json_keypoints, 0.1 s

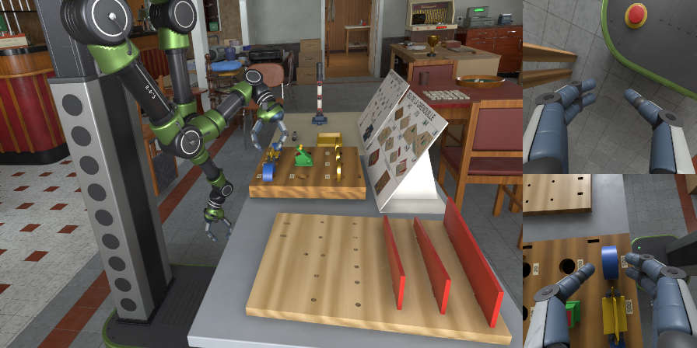R 403 75 888, -1 -58 -81, -100 0 1, 43, tips 0 -30 145, 12 29 147, -12 30 147. L 126 281 381, 22 -11 -97, -93 -34 -17, 40, tips 0 29 146, 12 -28 147, -12 -28 147. Base. Camera 592 -1026 1284, -18 90 -40, 98 17 -7
{"right": {"points": [404.5, 144.8, 985.3, 434.3, 75.1, 887.1, 371.5, 75.3, 888.1], "thumb": [0.0, -30.4, 145.0], "index": [11.5, 29.4, 146.7], "middle": [-11.5, 29.7, 146.9]}, "left": {"points": [99.8, 294.4, 497.2, 98.1, 270.8, 375.8, 153.4, 290.9, 385.8], "thumb": [0.0, 29.0, 145.6], "index": [11.5, -27.8, 146.8], "middle": [-11.5, -27.8, 146.8]}, "base": [0.0, 0.0, 0.000]}

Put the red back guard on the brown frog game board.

{"right": {"points": [402.0, 144.0, 986.4, 432.2, 74.3, 888.2, 369.1, 74.5, 889.0], "thumb": [0.0, -30.9, 145.0], "index": [11.5, 29.0, 146.7], "middle": [-11.5, 29.8, 146.9]}, "left": {"points": [98.7, 293.9, 497.8, 96.9, 270.4, 376.3, 152.6, 290.5, 386.5], "thumb": [0.0, 28.9, 145.9], "index": [11.5, -28.2, 146.9], "middle": [-11.5, -28.2, 146.9]}, "base": [9.3, 3.2, 0.000]}
